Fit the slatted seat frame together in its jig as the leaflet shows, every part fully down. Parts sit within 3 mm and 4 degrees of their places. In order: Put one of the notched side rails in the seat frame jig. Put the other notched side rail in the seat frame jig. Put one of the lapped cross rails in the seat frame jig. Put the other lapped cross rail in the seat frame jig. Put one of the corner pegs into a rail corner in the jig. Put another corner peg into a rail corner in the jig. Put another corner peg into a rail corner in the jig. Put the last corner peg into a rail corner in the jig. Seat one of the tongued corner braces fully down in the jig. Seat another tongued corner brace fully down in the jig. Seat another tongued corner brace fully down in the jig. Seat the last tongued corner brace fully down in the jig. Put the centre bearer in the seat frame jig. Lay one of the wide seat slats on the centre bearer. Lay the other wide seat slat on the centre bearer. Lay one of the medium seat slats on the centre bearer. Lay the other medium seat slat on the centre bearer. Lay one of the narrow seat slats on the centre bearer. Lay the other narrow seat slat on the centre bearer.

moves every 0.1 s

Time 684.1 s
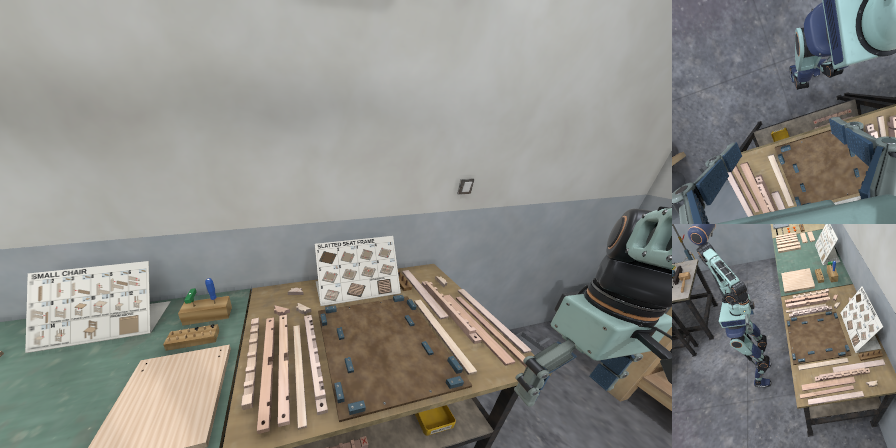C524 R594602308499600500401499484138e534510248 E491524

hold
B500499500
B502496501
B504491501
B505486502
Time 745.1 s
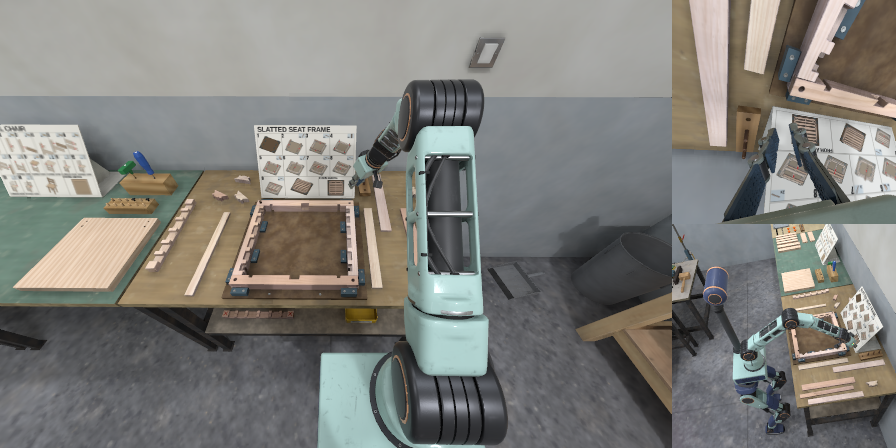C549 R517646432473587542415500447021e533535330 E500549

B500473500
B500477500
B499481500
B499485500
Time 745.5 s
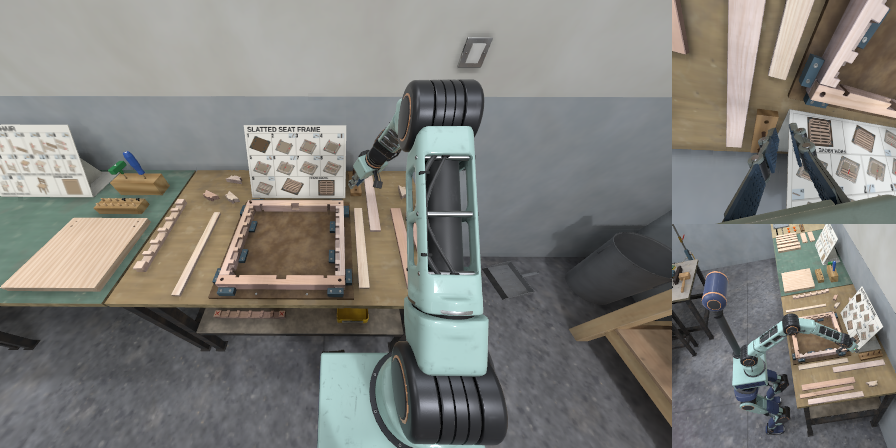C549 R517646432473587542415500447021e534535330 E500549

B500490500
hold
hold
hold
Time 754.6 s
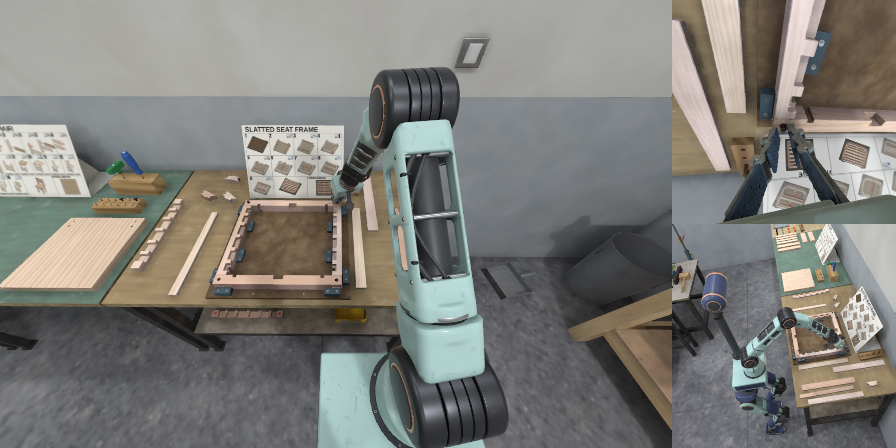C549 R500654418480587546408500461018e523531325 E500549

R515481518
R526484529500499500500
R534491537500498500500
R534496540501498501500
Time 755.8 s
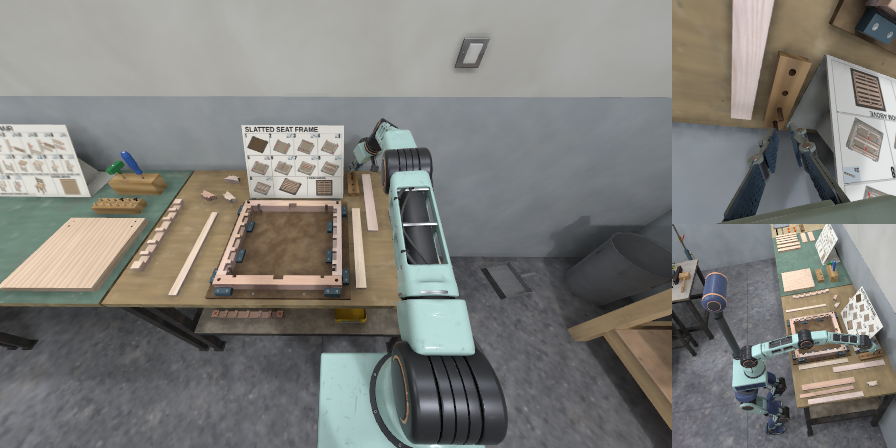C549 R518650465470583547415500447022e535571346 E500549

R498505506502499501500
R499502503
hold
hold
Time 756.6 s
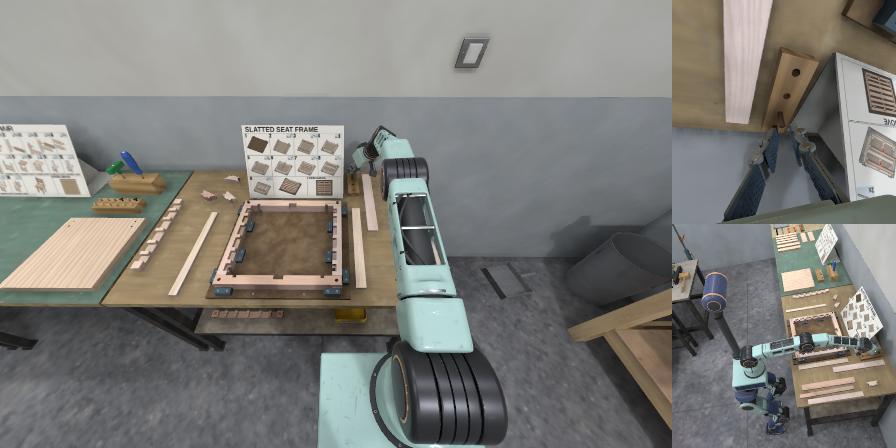C549 R517655467469582549415500447022e535576347 E500549

hold
R500502500
hold
R500500500500500500478
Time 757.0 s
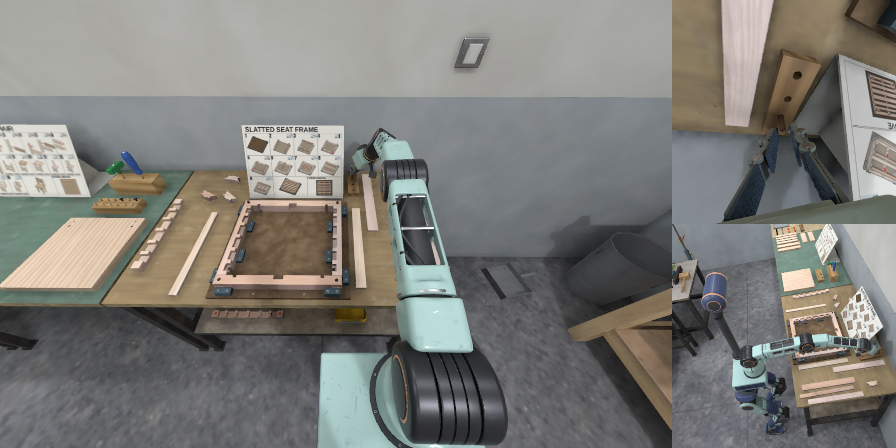C549 R517657467469582549415500447022e535577348 E500549

hold
hold
hold
hold
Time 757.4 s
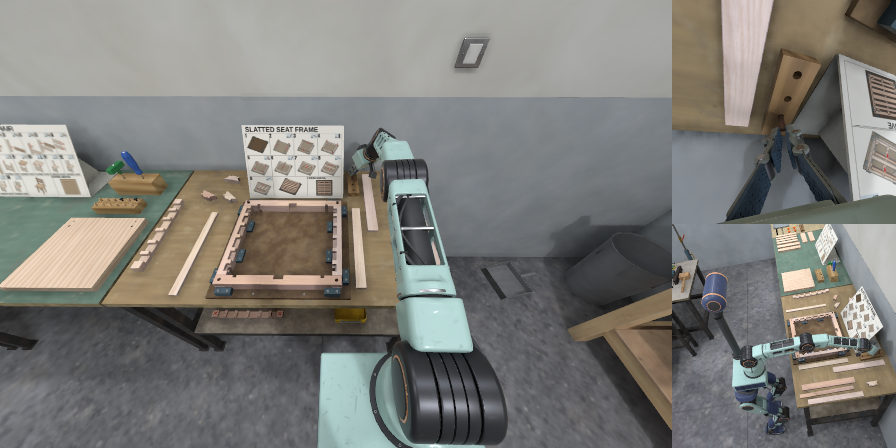C549 R517657467469582549415500447009e535577348 E500549

hold
hold
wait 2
Re507501501
Re513501500
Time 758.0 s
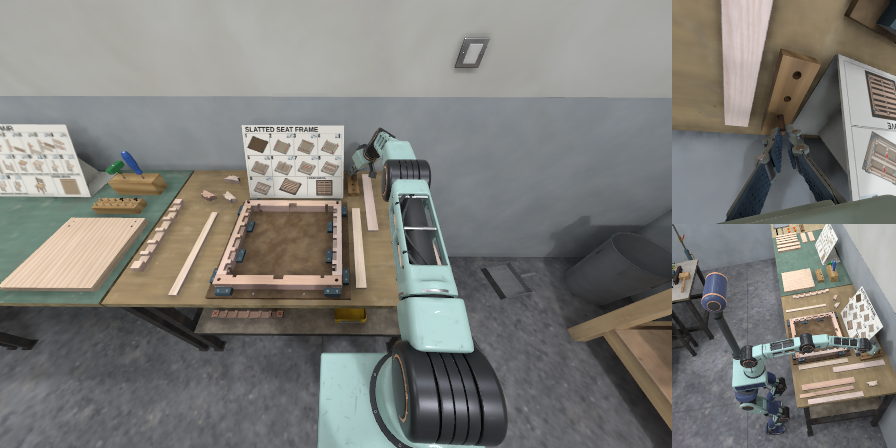C549 R517657467470582549415500447008e536577348 E500549

R501500500
Re512502500
R500500500
Re513504500
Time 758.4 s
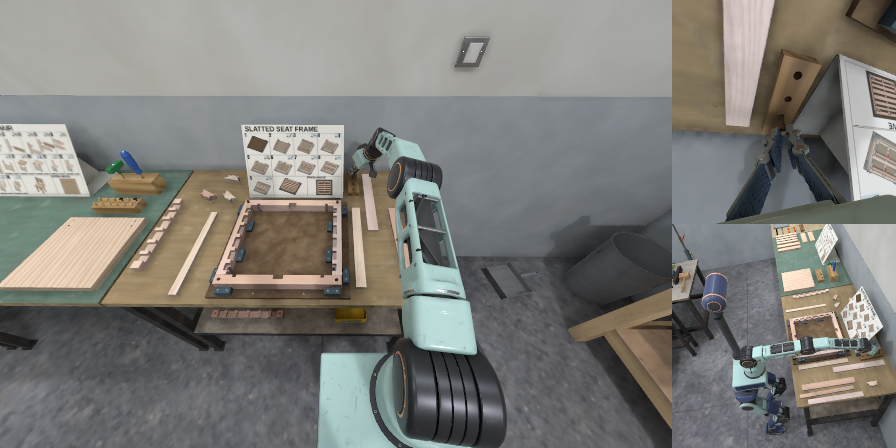C549 R517656467469582549416501446008e541577347 E500549

hold
Re511505500
R501501500e512507500
Re511506499
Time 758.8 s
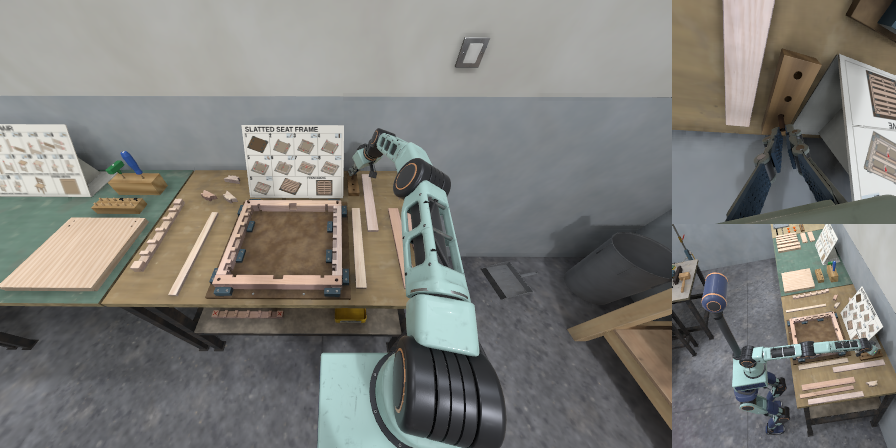C549 R517656467469582549416500446008e546579347 E500549

R501493500
R500484499
R501469495499501500500
R503459487499503500500e514457488
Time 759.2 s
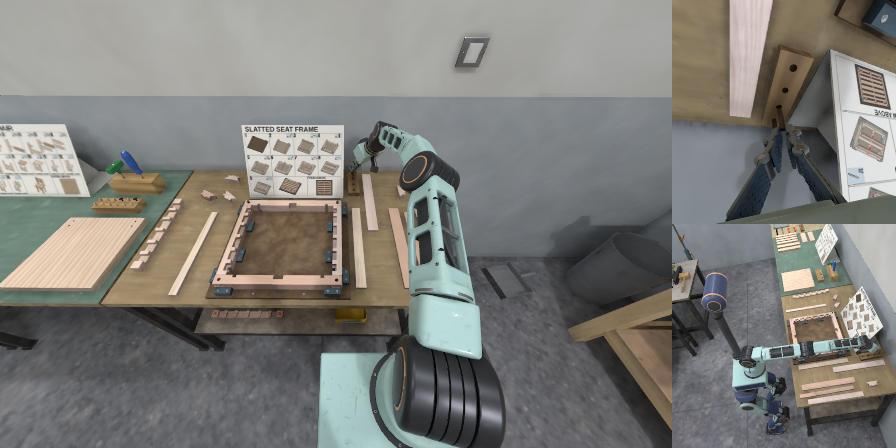C549 R518647465470582549415500448008e548574346 E500549

R505463475500505500500
R506479464500507500500
R502493458499507501500
R491498453498506501500
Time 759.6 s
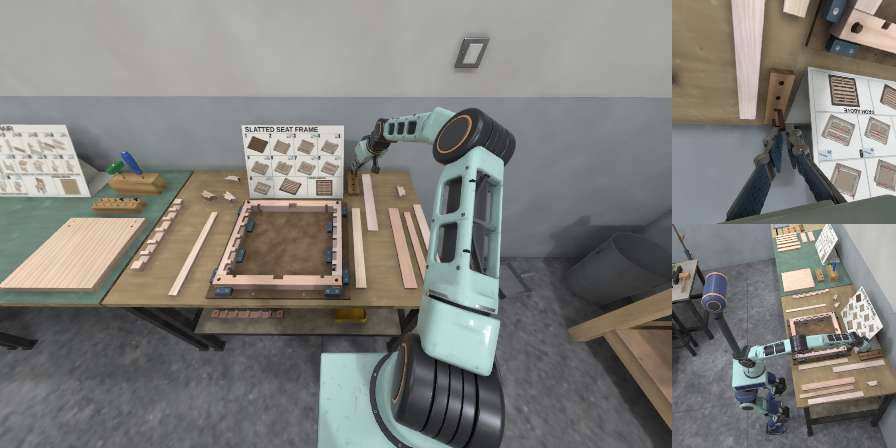C549 R519639452474581553410500456008e556549336 E500549

R480500451498504500500
R471501453499502499500
R466502456499501499500
R463502458498501500500
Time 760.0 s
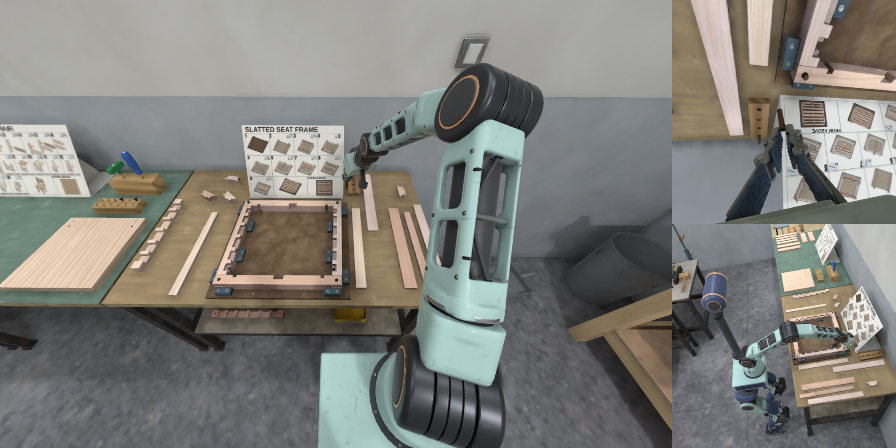C549 R507639430477581553408500460008e548532326 E500549

R461501459
R461500461
R461500462
R460501462
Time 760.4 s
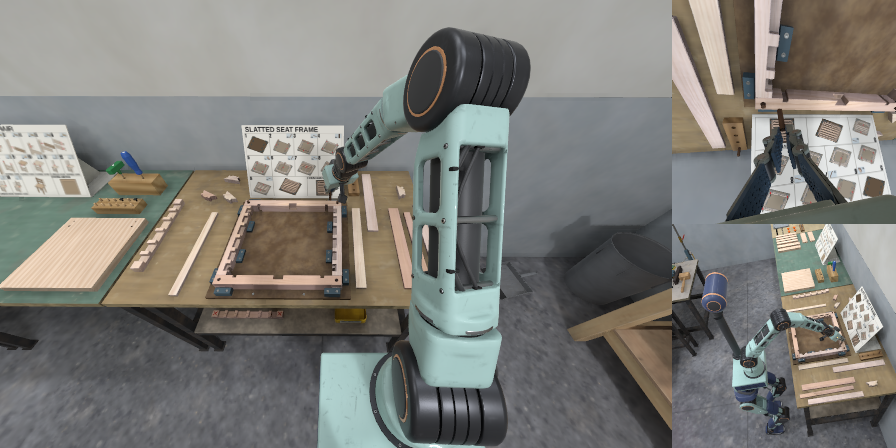C549 R491639412477582553408500461008e533522318 E500549

R461500462
R461500462
R460500462
R460500463
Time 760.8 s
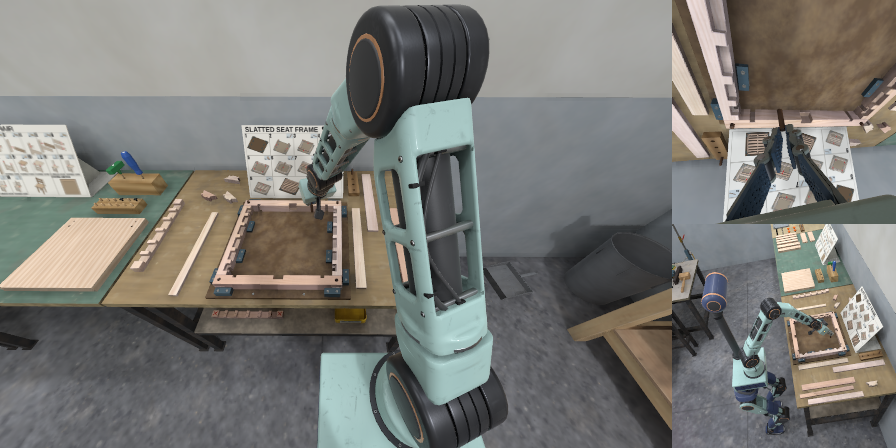C549 R474639396477582553408500461008e516517307 E500549

R460500462
R460500462
R460500462
R461500462
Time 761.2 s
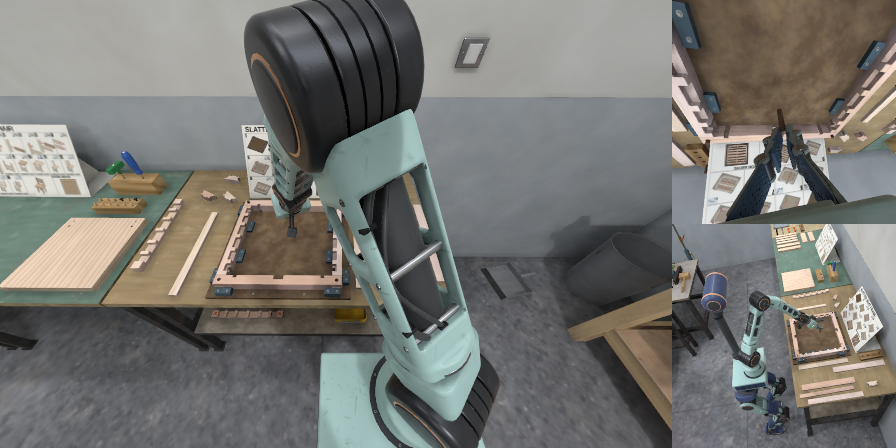C549 R460639381477582553408500461008e500515293 E500549

R460500461
R460501460
R459501461
R460500462
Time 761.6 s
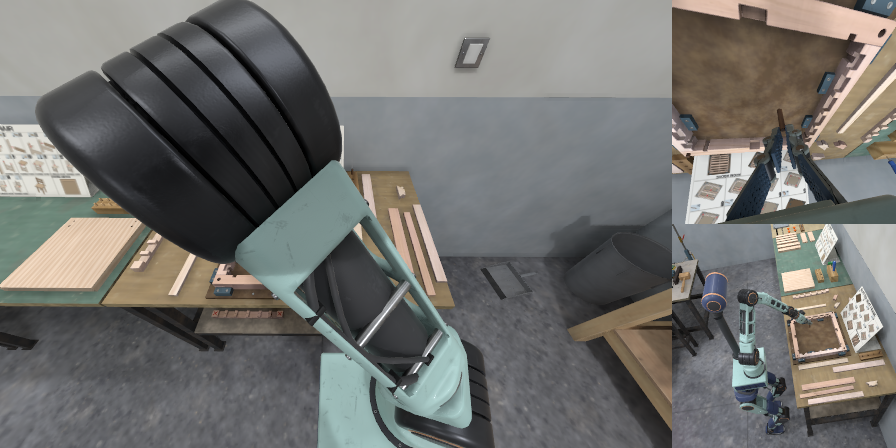C549 R443639364478582552408500461008e486516276 E500549

R460500461
R460500461
R460501461
R460501461
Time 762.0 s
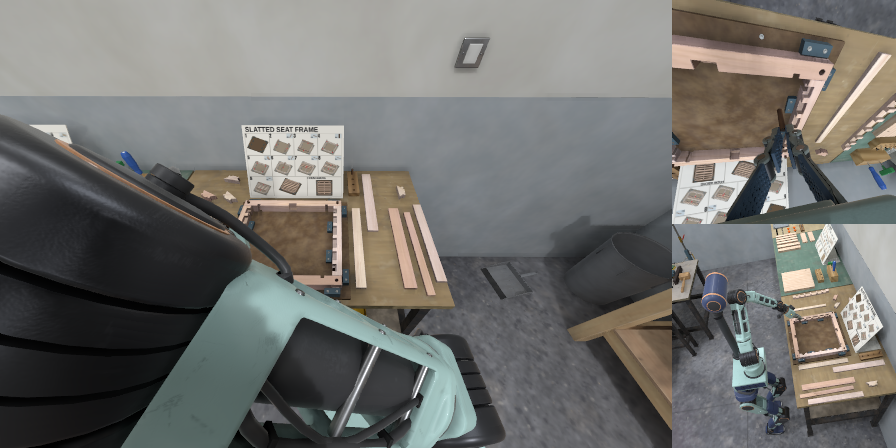C549 R424639345478582552408500461008e477520259 E500549

R462501463
R464503465
R470506471
R480509481
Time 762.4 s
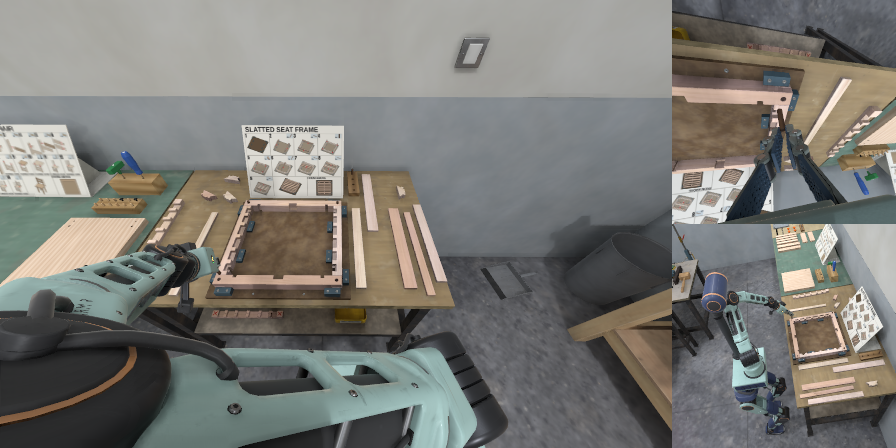C549 R410641331478582553408501461008e472527245 E500549

R491509491
R497505497
hold
hold
R501505499
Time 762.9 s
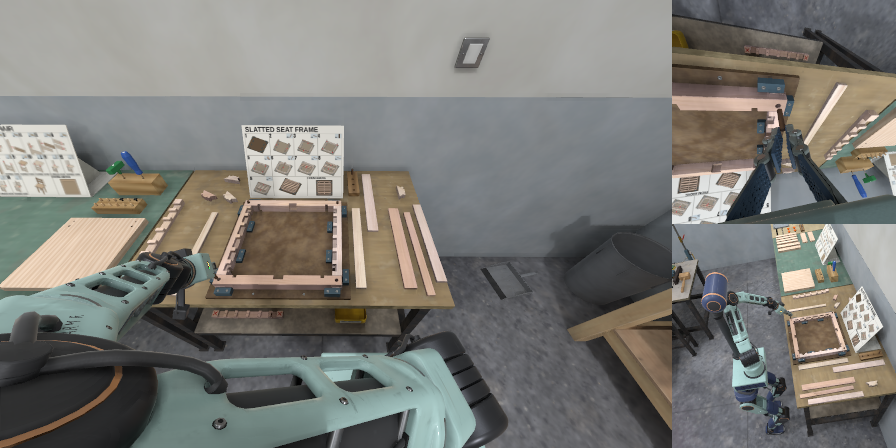C549 R409643330478582553408500461008e470529243 E500549

R501509499
R501508500
R500506502
R499504503
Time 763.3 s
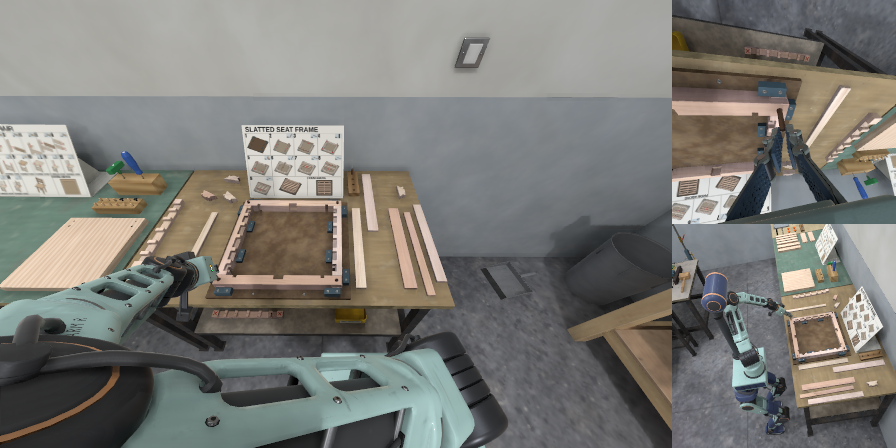C549 R409646330478582553408500461008e468531243 E500549

R499504503
R500505502
R500506500
R501507499500500500500
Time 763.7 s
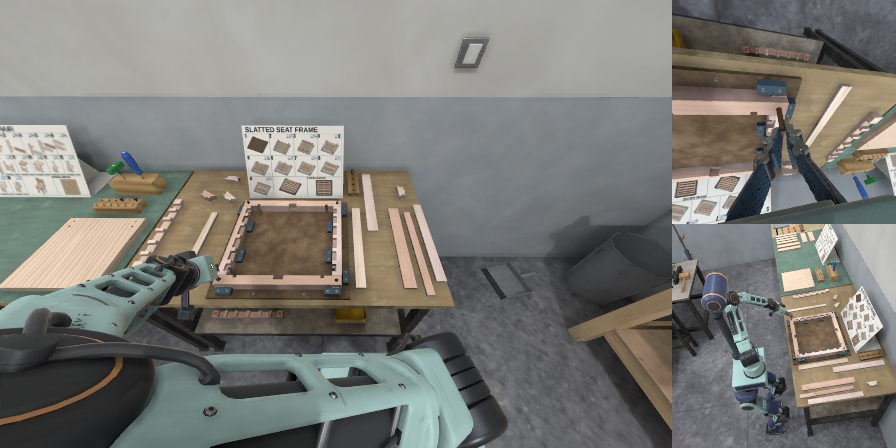C549 R408646331477582553408500461009e467531244 E500549

R501508498
hold
R501508498
R501508498
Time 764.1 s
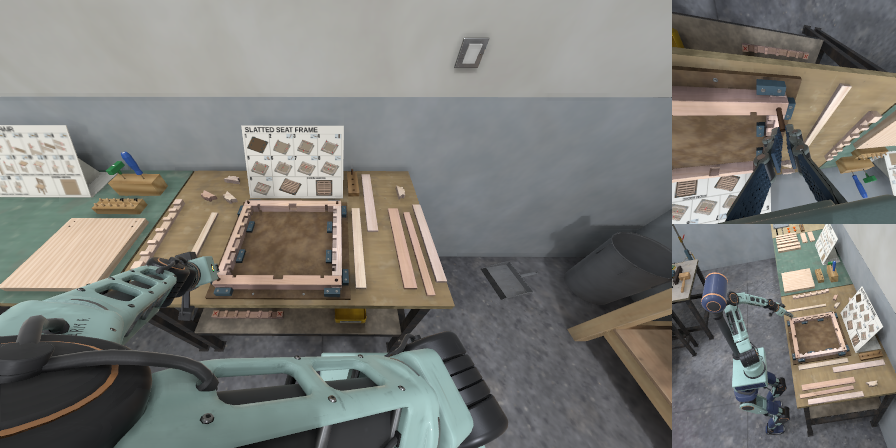C549 R408647331477581554408499461009e467532244 E500549

hold
hold
R501505499
R501503499
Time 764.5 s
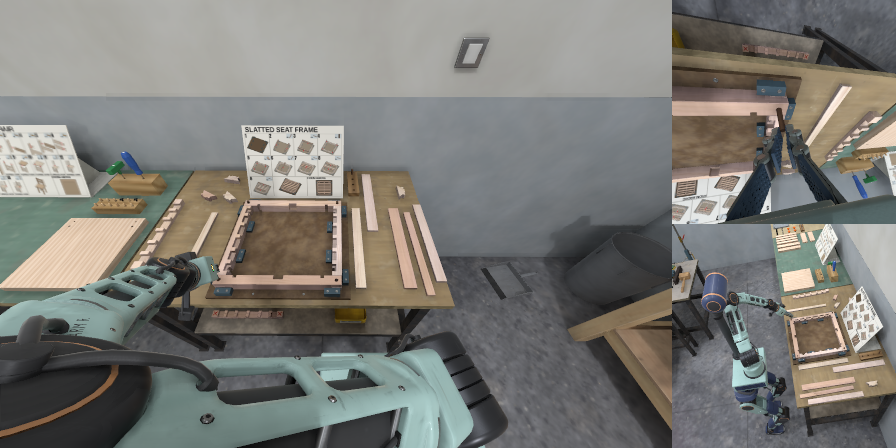C549 R409647331477581553408499461009e467532244 E500549

R500503499
hold
R500503498
hold
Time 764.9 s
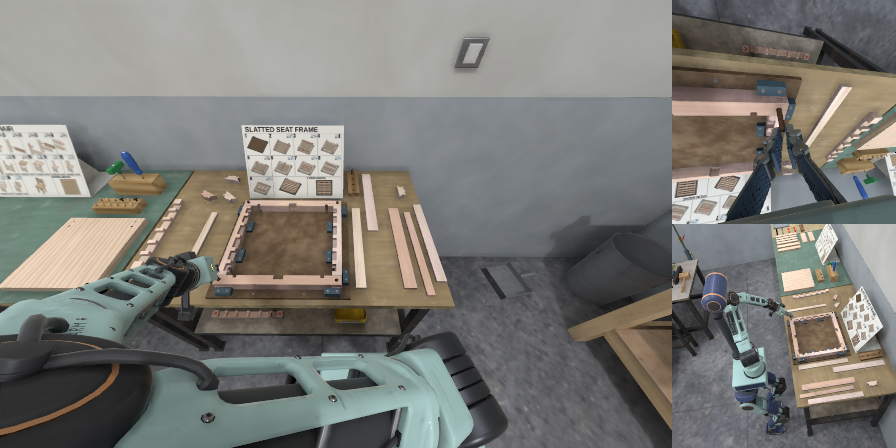C549 R409646331477581553408500461009e467531244 E500549

R501503498
R502503498
R502503499
R501503500
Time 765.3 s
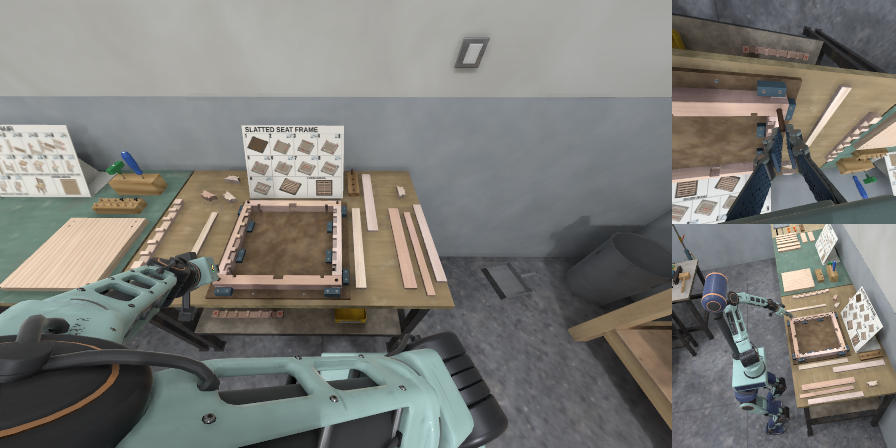C549 R409647330477581553408499461009e468531244 E500549

R500503501
hold
R500505500
R500507499
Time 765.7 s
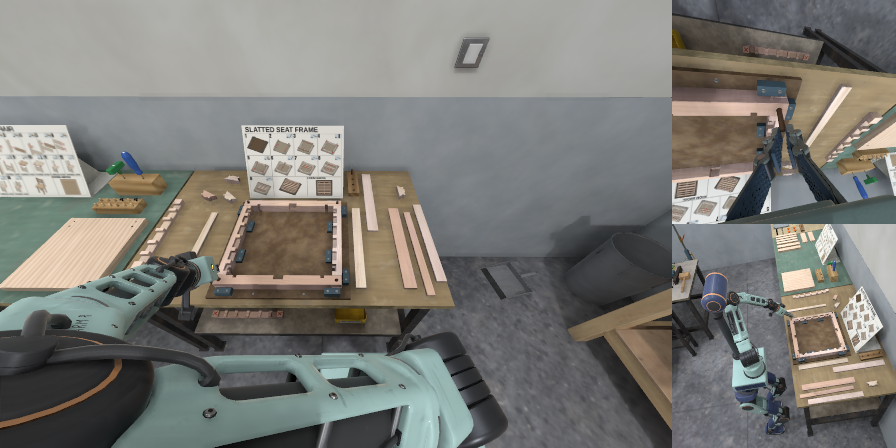C549 R409647331477582553408499461009e467531244 E500549

hold
hold
R500505499
R499503499
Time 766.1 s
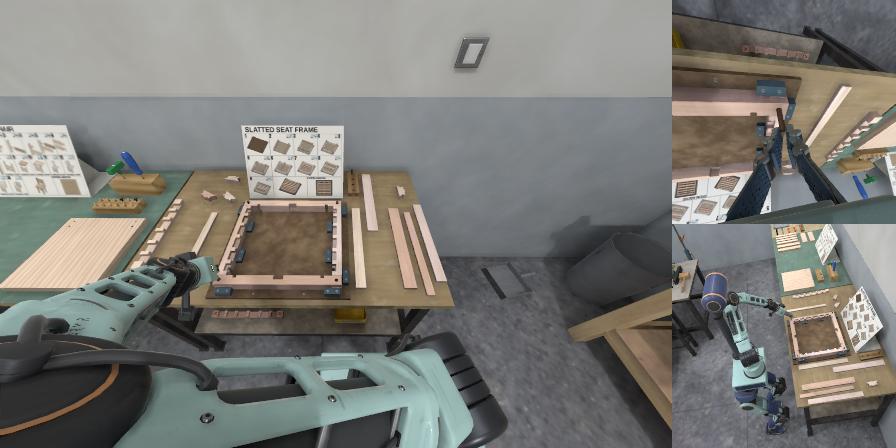C549 R408647331477581553408500461009e467532244 E500549

R500502498
hold
R501502497
R502503498
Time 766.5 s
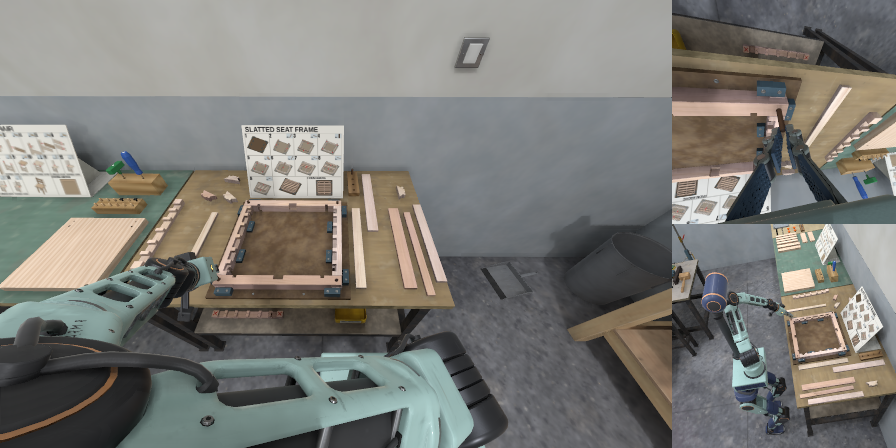C549 R409647330477581553408500461009e467531243 E500549

R502503500
R502503501
R501503502
R500502502
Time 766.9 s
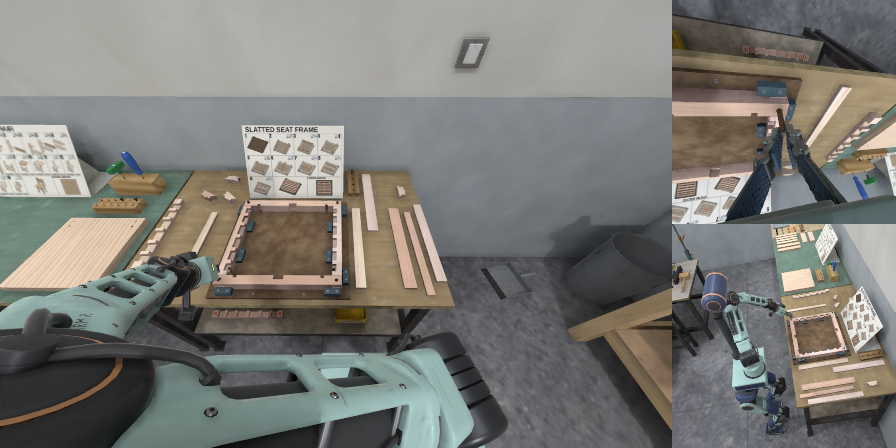C549 R409647331477582553408499461009e468531244 E500549

R499502501
R498503499
R499505499
R501507498
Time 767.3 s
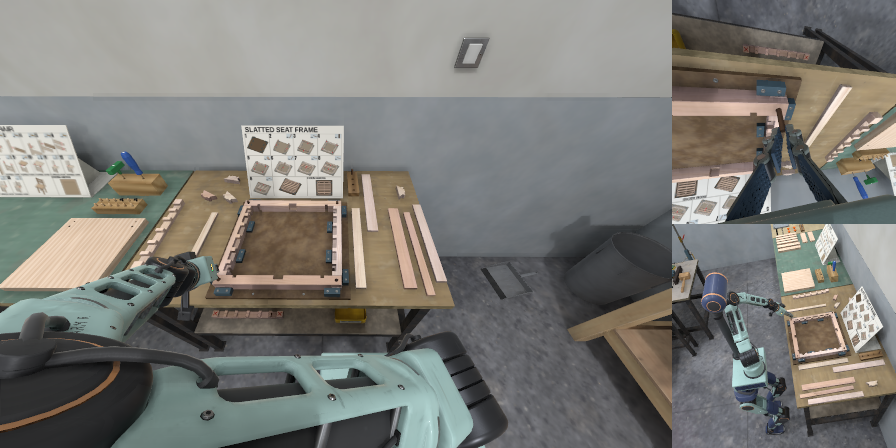C549 R408647331477581553408500461009e467532244 E500549

hold
hold
hold
R500504498
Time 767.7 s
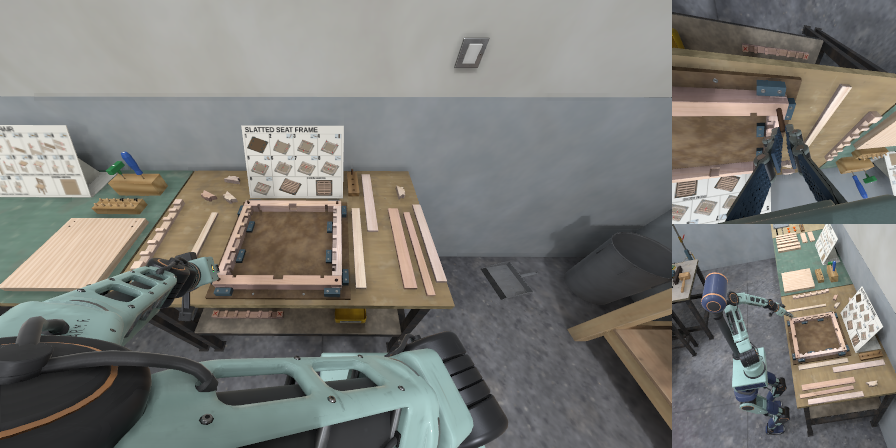C549 R409647331477581554408499461009e467532244 E500549

R500502497
hold
R502502498
R502502500
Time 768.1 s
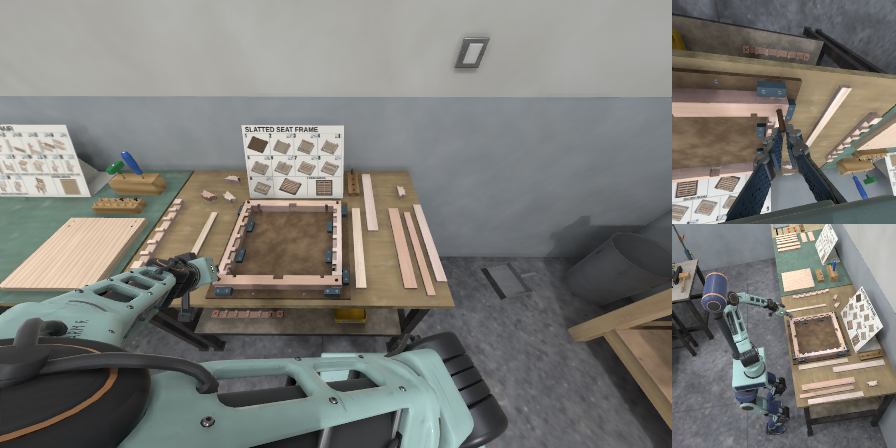C549 R409647330477581553408500461009e468531243 E500549

R502502501
R501502502
R500502503
R499502502
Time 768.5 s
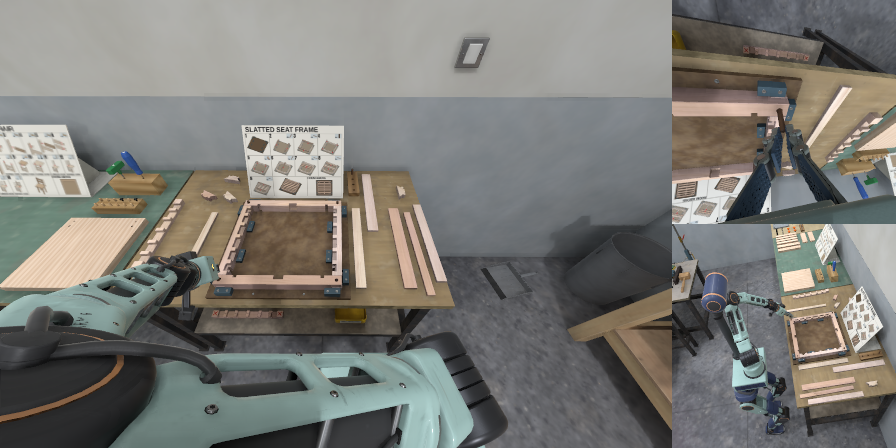C549 R409647331477582553408499461009e468531244 E500549

R498502500
R499502498
R499502497
R500504498
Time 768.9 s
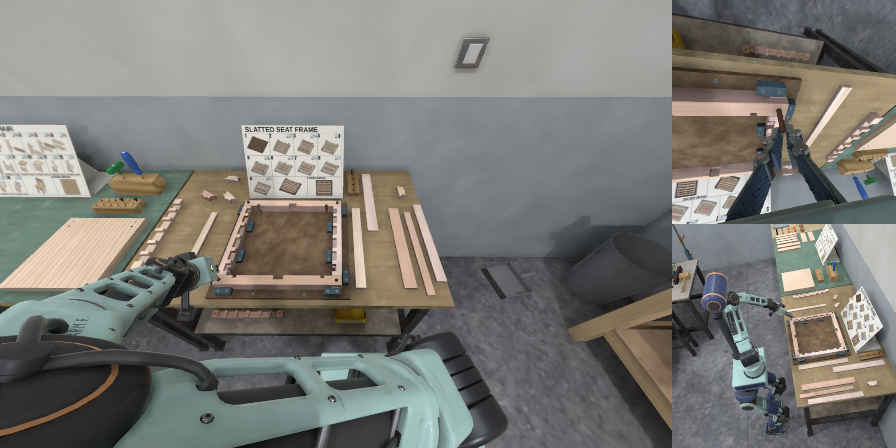C549 R408647330477582553408500461009e467532244 E500549

R501506499
hold
hold
R501500499
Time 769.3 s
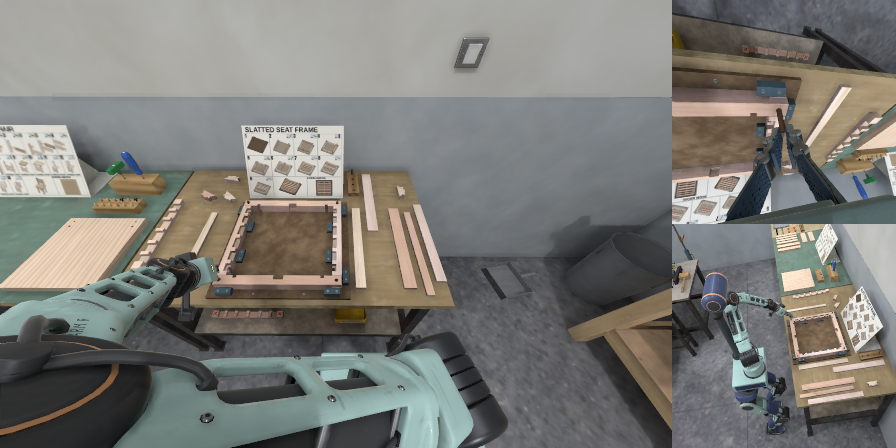C549 R409647330477581553408499461009e467532244 E500549

R501495499
R501490500
R501488500
R500493500
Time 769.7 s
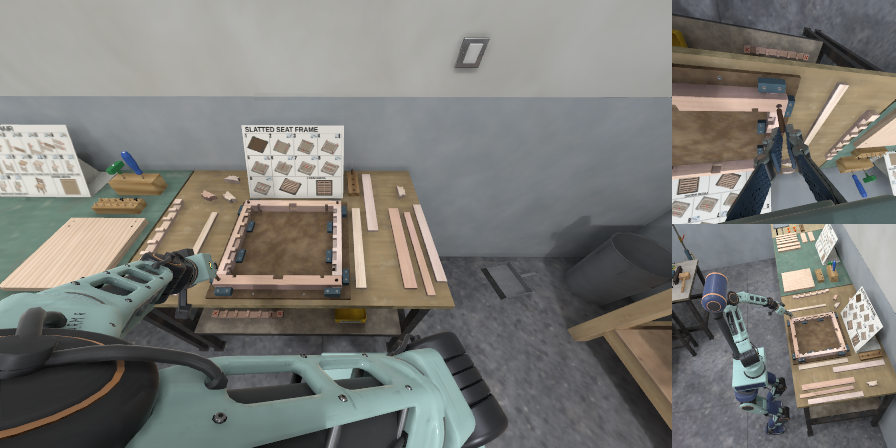C549 R409643330477582553408500461009e469529244 E500549

hold
hold
hold
R500504498
R500508497
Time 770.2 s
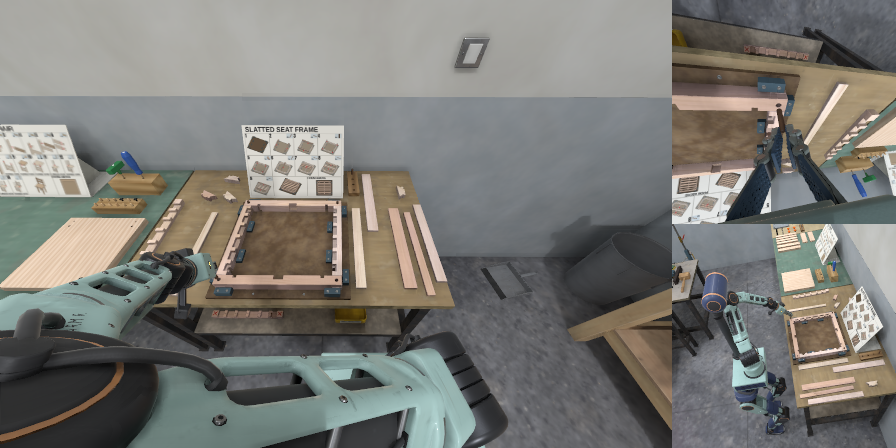C549 R409643330477582553408500461009e469529243 E500549

R500508498
R500505501
R499504503
R499504503
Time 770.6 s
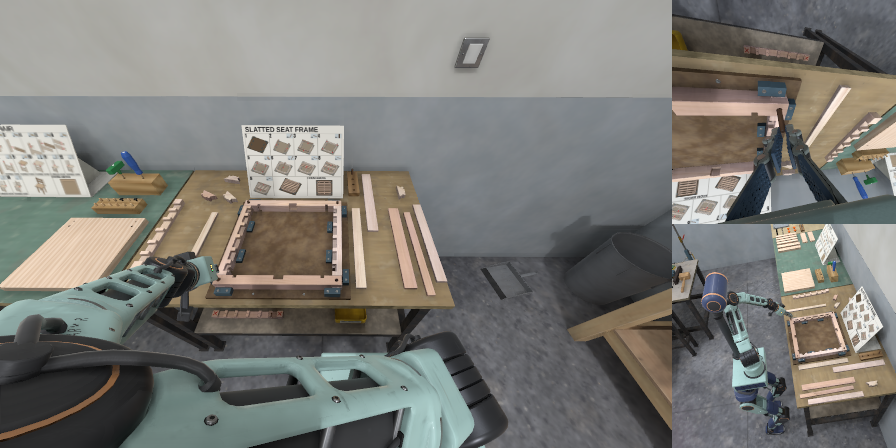C549 R409646330477582553408500461009e468531244 E500549

R500504502
R500504500
R500505499
R500506499
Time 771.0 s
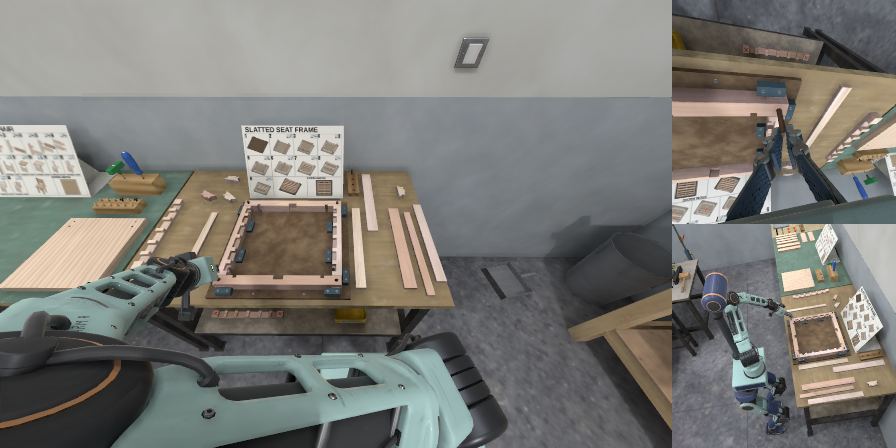C549 R408647331477582553408500461009e467532244 E500549

hold
hold
R501504499
R500502500
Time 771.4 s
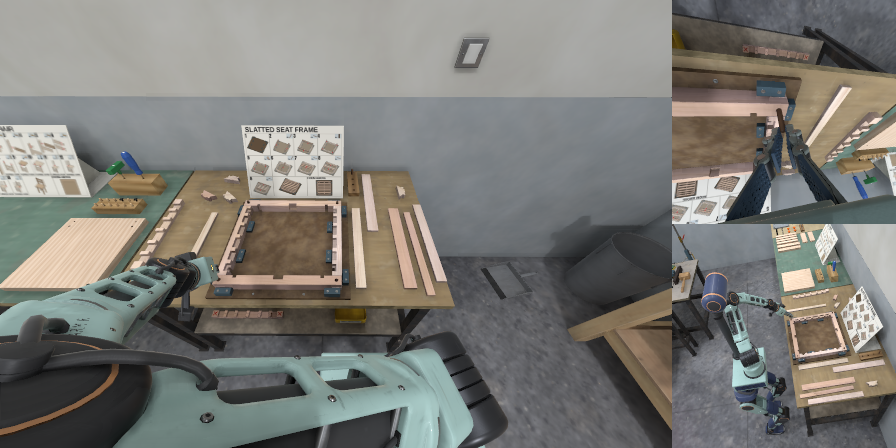C549 R409647331477581553408499461009e467532244 E500549

R500501499
hold
R500501498
hold
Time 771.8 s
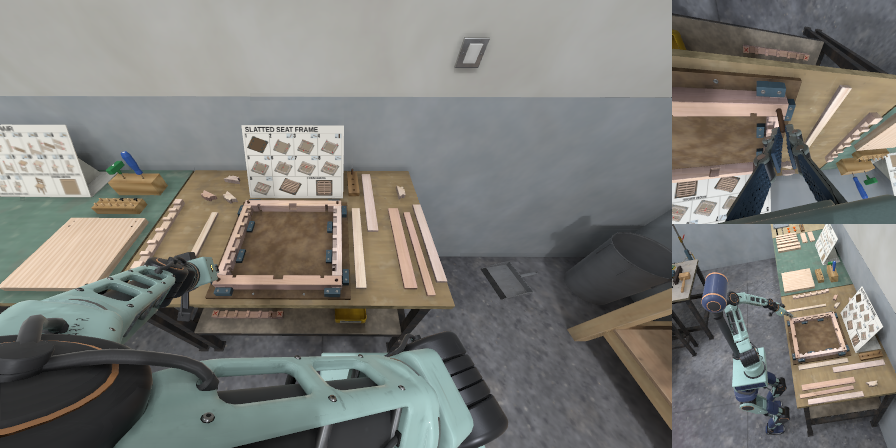C549 R409647330477582553408500461009e467531244 E500549

R501501499
R502502499
R502502500
R501502501
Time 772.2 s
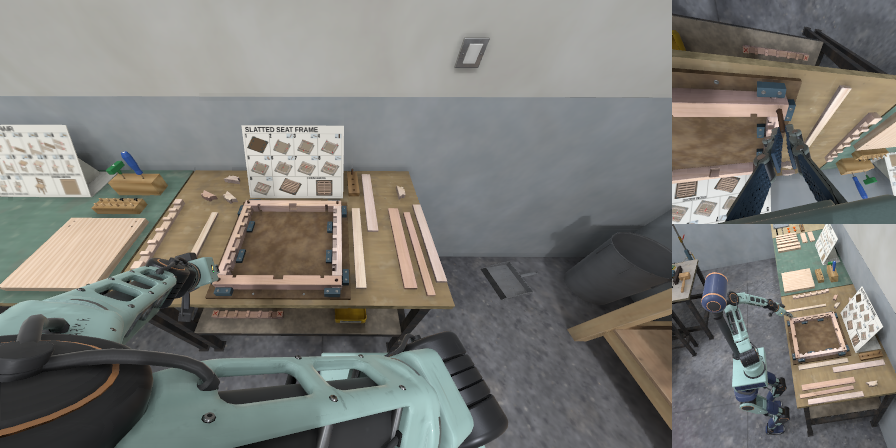C549 R409647330477582553408499461009e468531244 E500549

hold
R500502501
R500504501
R500506500
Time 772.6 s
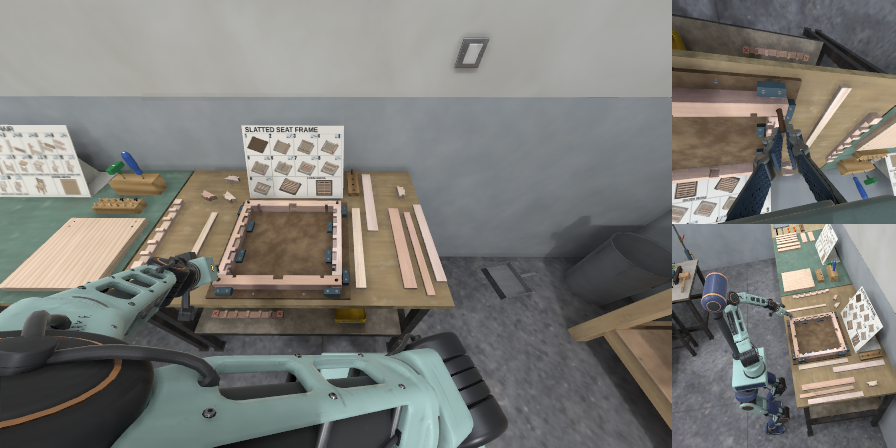C549 R409647330477582553408499461009e467531244 E500549

hold
hold
R500504500
R499502500
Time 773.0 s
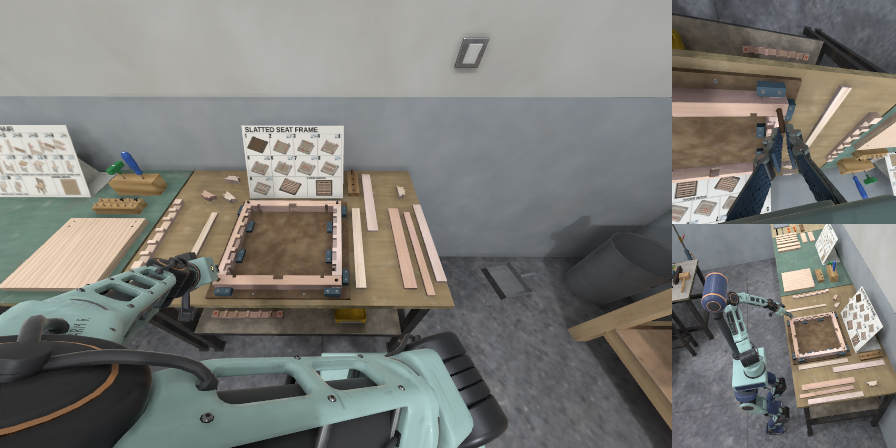C549 R409647330477582553408500461009e467532244 E500549

R499501499
R500501498
R501501498
R502501499
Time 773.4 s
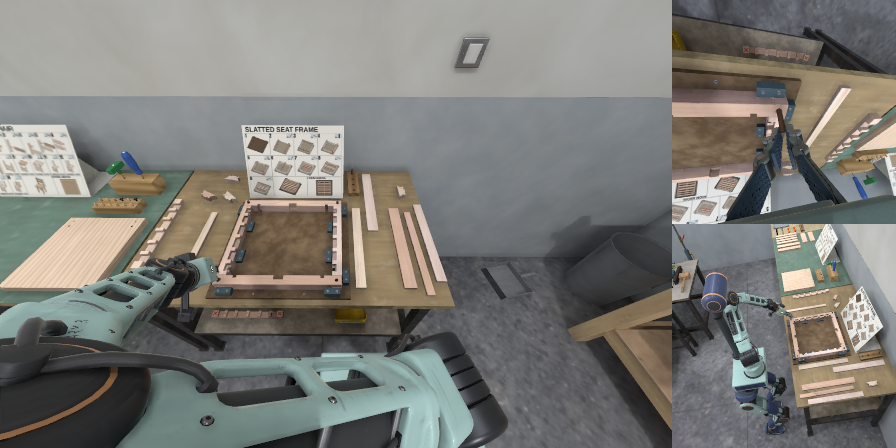C549 R409647330477582553408500461009e467531243 E500549

R502501500
R502501502
R501501502
R500501502
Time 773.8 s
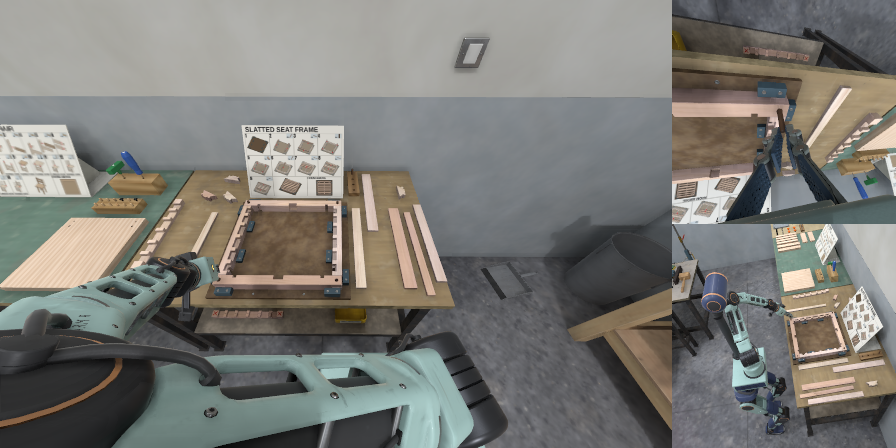C549 R409647330477582553408499461009e468531244 E500549

R498501501
R498502500
R499504500
R500506499
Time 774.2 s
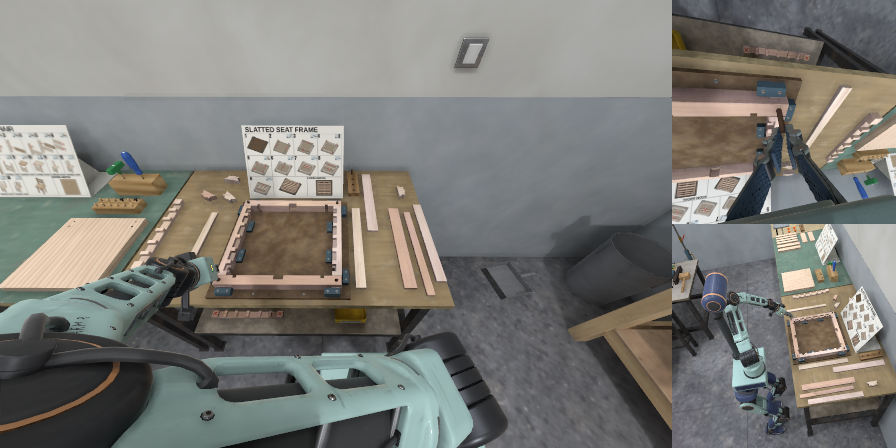C549 R408647331477582553408500461009e467532244 E500549

hold
R501506499
hold
hold
R500503498
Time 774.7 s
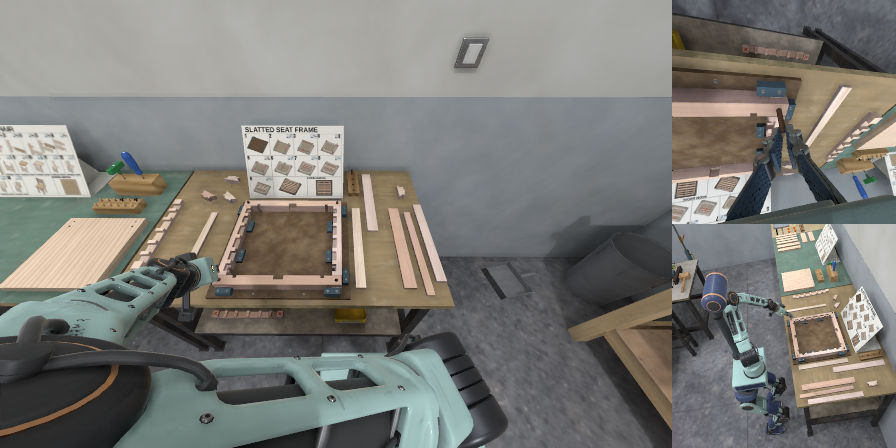C549 R408647331477581553408499461008e467532244 E500549

R499501498
R500501498
R501501499
R502501500
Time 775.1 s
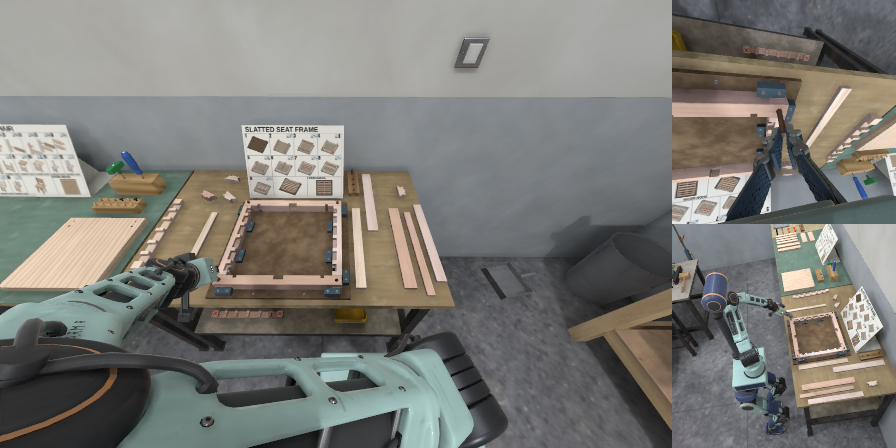C549 R409647330477582553408500461009e468531243 E500549

R502501501
R501501503
R500501503
R498501502
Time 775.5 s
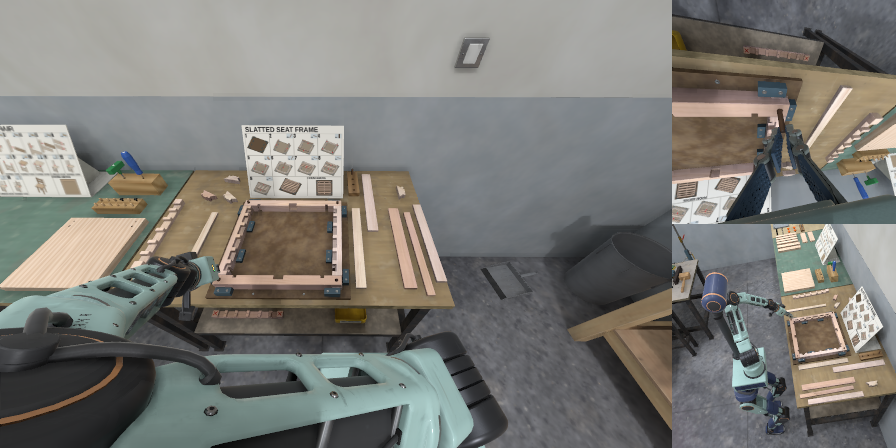C549 R409647331477582553408499461009e468531244 E500549

R497501500
R498501498
R499501497
R501503499
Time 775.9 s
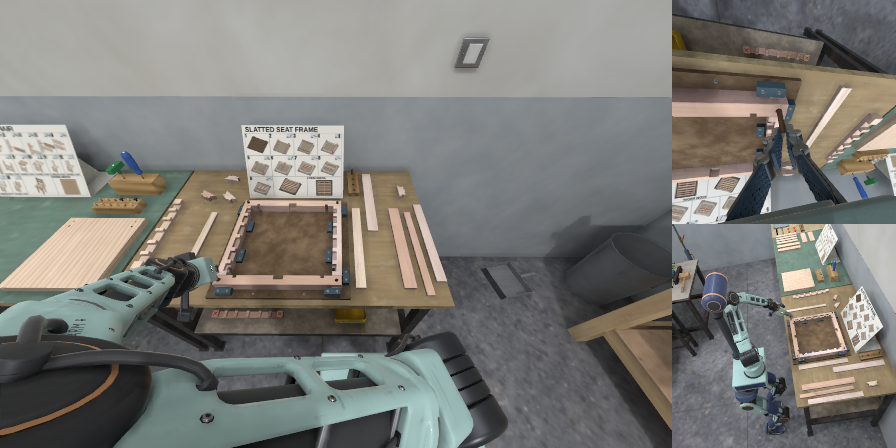C549 R408647330477582553408500461009e467532243 E500549

R501505500
R501506501
hold
hold
